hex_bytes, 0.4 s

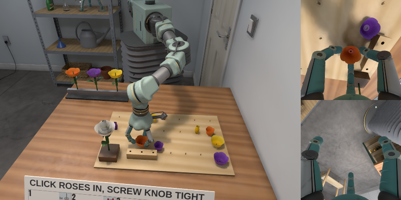R -443 328 1654, 0 100 0, 34 0 -94, 142, tips 0 -82 147, 71 41 147, -71 41 147. L -37 629 594, 0 100 0, 64 1 -77, 48, tips 0 32 147, 28 -16 147, -28 -16 147. Base. Camera 672, 0 58 81, 100 0 0

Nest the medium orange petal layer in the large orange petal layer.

8008008008008008000008008008008008008008008008007EC7215BF800800800C48800800800800800800800800800800800800
